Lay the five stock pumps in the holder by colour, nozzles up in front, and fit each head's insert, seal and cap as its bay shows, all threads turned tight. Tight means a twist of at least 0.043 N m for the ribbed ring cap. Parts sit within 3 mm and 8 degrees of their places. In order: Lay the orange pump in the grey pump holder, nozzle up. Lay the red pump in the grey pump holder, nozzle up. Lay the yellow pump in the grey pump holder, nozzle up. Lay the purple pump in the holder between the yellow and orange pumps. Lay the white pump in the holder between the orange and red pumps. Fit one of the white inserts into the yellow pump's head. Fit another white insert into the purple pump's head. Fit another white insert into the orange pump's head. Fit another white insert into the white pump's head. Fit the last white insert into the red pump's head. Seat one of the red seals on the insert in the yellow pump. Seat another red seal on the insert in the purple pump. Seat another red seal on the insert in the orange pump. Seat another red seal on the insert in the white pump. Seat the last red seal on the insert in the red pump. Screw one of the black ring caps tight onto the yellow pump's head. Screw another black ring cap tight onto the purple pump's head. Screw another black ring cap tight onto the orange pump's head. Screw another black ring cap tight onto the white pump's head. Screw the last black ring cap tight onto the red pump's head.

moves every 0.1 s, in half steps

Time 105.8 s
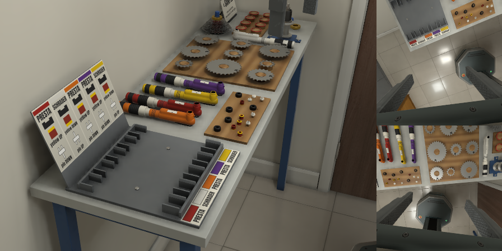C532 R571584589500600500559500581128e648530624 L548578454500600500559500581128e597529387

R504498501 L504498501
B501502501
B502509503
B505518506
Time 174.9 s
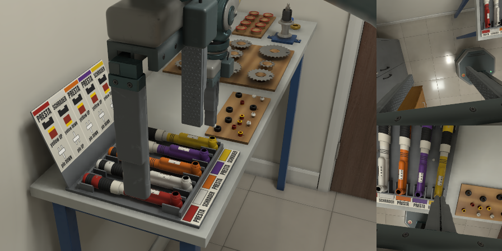C532 R515655494500600500538500593001e555564566 L495578354500600500539500592128e558529300

hold
hold
hold
R502514500500500500500
R500530500
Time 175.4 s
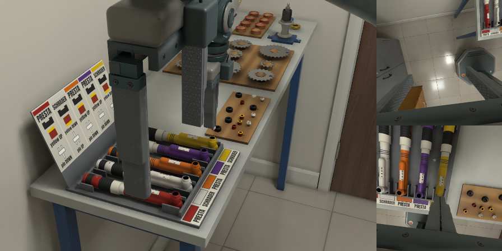C532 R515656493500600500538500592001e554564565 L495578354500600500539500592128e558529300

R500538500
R500534500
hold
R502508502
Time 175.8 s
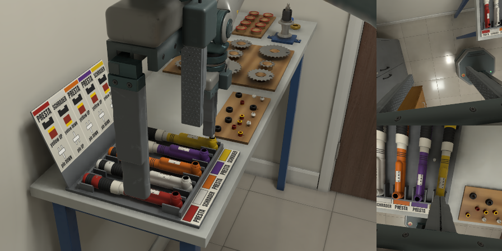C532 R515661493500600500538500592001e553568565 L495578354500600500539500592128e558529300

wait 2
R504500501
hold
R504500501500502500500
R504500503500516500500
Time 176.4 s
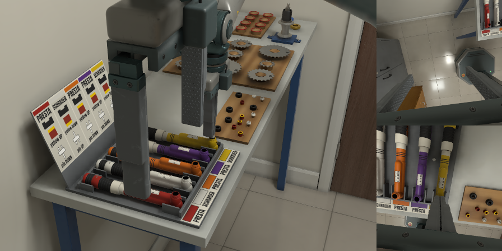C532 R515662493500600500539500592001e553568565 L495578354500600500539500592128e558529300

R504502503500532500500
R503504505500544500500
R505504505500550500500
R505504505500552500500e500498500
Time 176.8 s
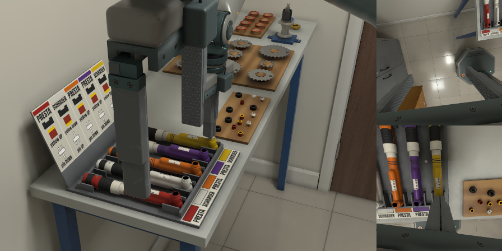C532 R515663494500600500559500581001e553569565 L495578354500600500539500592128e558529300

R506506503500550500500
R504504503500538502500
hold
hold
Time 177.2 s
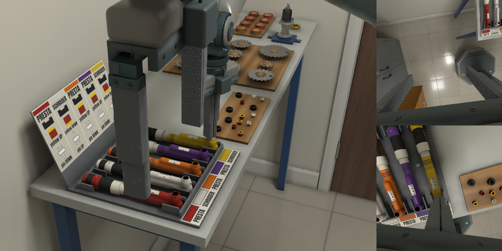C532 R515663494500600500573500568001e553569565 L495578354500600500539500592128e558529300

R504500501500502500500
hold
hold
R502498500
R502498500500500500514
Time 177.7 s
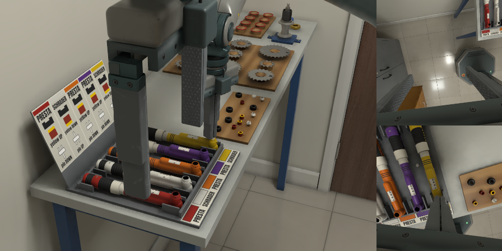C532 R515664494500600500574500568001e553569565 L495578354500600500539500592128e558529300

hold
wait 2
R502496500
R504486501
R504474503
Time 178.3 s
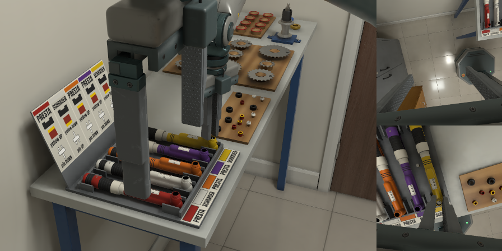C532 R515663494500600500574500568015e553568565 L495578354500600500539500592128e558529300

R510470510500496500500
R519474520500492500503
R531480530500486500500
R541488542500482500500
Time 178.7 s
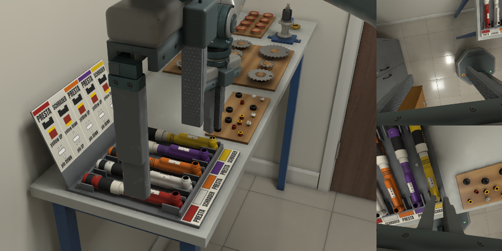C532 R517659496500600500571500570018e556566568 L495578354500600500539500592128e558529300

R560492560500474500500e559492556
R577496580500466500500e580494572
R590498592500460500500
R596500597500458500500
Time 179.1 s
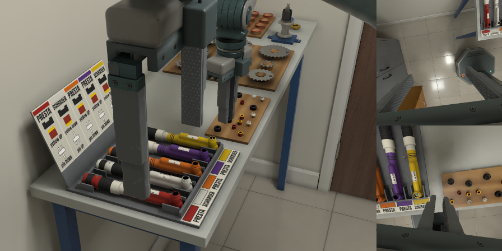C532 R528658507500600500559500581018e567565578 L495578354500600500539500592128e558529300

R590508592500460500500
R579516580500466500500
R558530558500474498500e565522543
R538538536500484498500e534522523
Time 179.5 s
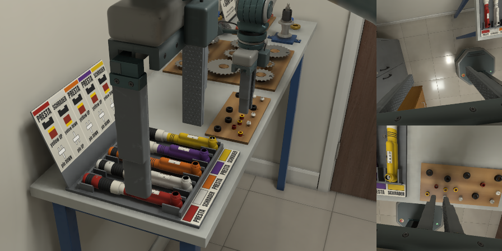C532 R540661520499600499542501591018e583568589 L495578354500600500539500592128e558529300

R521532518
hold
hold
hold
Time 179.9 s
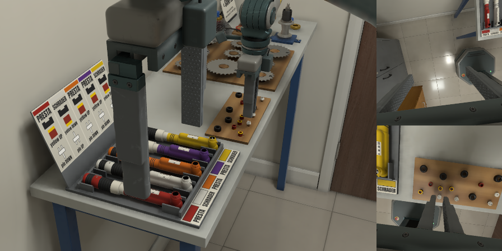C532 R542665522500600500538500592018e585570591 L495578354500600500539500592128e558529300

hold
R504510501
R504522501
R504530501
